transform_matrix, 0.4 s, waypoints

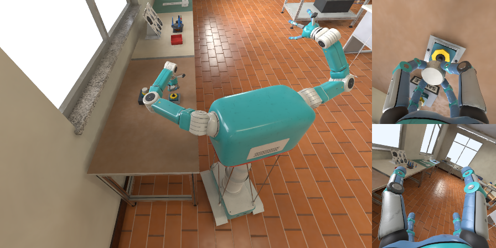R 439 -443 499, 100 0 -7, -3 -92 -39, 126, tips 0 -73 123, 72 0 123, 0 72 123, -72 0 123. L 595 322 124, 28 1 -96, -64 -74 -20, 40, tips 0 26 122, 28 0 122, 0 -28 122, -26 0 123. Base. Camera -437 425 957, 62 -11 -78, -25 -97 -6
right matrix: 0.064 -0.031 0.997 0.439 -0.391 -0.920 -0.004 -0.443 0.918 -0.390 -0.071 0.499; gripper: 0.126; thumb: 0.000 -0.073 0.123; index: 0.072 0.000 0.123; middle: 0.000 0.072 0.123; ring: -0.072 0.000 0.123
left matrix: 0.715 -0.642 0.277 0.595 -0.671 -0.742 0.014 0.322 0.196 -0.196 -0.961 0.124; gripper: 0.040; thumb: 0.000 0.026 0.122; index: 0.028 0.000 0.122; middle: 0.000 -0.028 0.122; ring: -0.026 0.000 0.123
base: 0.000 0.000 0.000

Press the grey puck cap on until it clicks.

right matrix: 0.063 -0.031 0.997 0.439 -0.391 -0.920 -0.004 -0.443 0.918 -0.390 -0.071 0.499
left matrix: 0.717 -0.644 0.267 0.595 -0.672 -0.740 0.022 0.324 0.184 -0.195 -0.963 0.095; gripper: 0.025; thumb: 0.000 0.014 0.117; index: 0.007 -0.003 0.113; middle: 0.000 -0.007 0.114; ring: -0.006 -0.003 0.115
